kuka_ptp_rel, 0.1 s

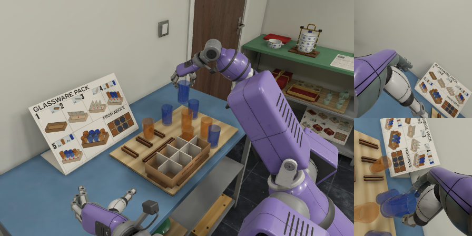R joints 149 53 -77 73 83 -82 -20, 643 -351 256, 20 -32 -92, 84 54 0, 50, tips 15 13 124, 24 78 125, 6 78 126, -10 42 56. L joints 55 70 37 119 87 -71 83, 484 338 317, 52 -79 -33, -84 -54 -5, 96, tips 15 12 123, 21 -106 124, 4 -106 125, -13 -107 122. Torso joints 249. Base. Camera 152 630 815, 39 -73 -56, -87 -49 3

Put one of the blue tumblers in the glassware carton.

R: PTP_REL {A1 0.89, A2 -0.65, A3 0.32, A4 3.49, A5 0.18, A6 -1.18, A7 3.48}
R: GRIP(35.0)
L: PTP_REL {A1 0.20, A2 0.29, A3 -0.07, A4 -0.13, A5 0.17, A6 0.05, A7 0.09}
SET_torso({t1 -1.5})
